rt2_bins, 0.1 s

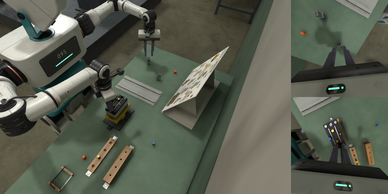R 386 -16 148, 0 1 -100, 87 -49 0, 12. L 310 485 94, 0 0 -100, -85 -53 0, 31. Base. Camera 781 -351 882, -31 52 -80, 86 52 1

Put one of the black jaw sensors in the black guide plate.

0 128 128 128 128 128 128 208 128 128 128 128 128 128 193 128 128 128
